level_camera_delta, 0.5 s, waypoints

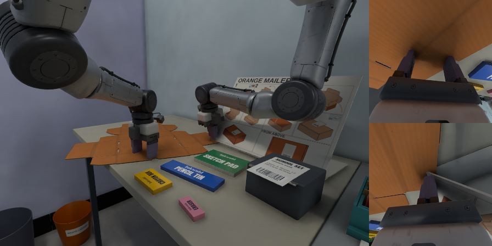R 121 225 757, 18 98 10, 87 -20 46, 0. L -134 245 606, 0 100 0, 79 0 -61, 66. Base. Camera 260, 0 23 97, 100 -1 0

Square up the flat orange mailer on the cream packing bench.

R501504514500499500500 L511516483499493500502 B500500500
